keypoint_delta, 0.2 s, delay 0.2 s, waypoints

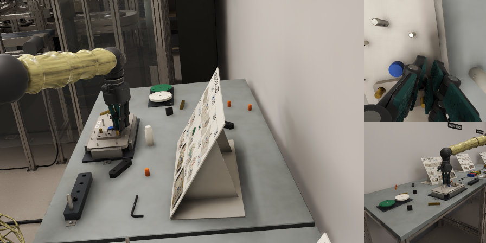R -264 599 1319, 0 100 1, 90 0 -43, 11. Base. Camera 672, -3 42 91, 100 8 0

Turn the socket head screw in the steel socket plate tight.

R510501488523499506478499493 B500500500
